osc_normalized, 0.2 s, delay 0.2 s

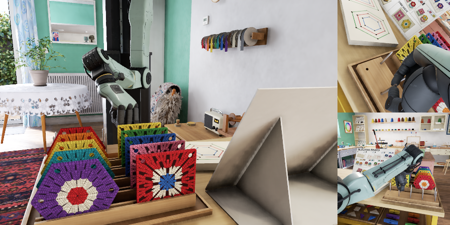R 425 -203 76, -1 0 -100, 94 34 -1, 0, tips 22 44 128, 25 66 131, 8 52 85, -13 49 76. Camera 1164 -453 304, -85 48 -20, 49 87 2

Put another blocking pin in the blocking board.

[0.011, 0.034, 0.173, 0.000, 0.000, 0.000, 0.99, 0.000, 0.000, 0.000, 0.000, 0.000, 0.000, 0.000, 0.000, 0.000, 0.000, 0.000, 0.000]
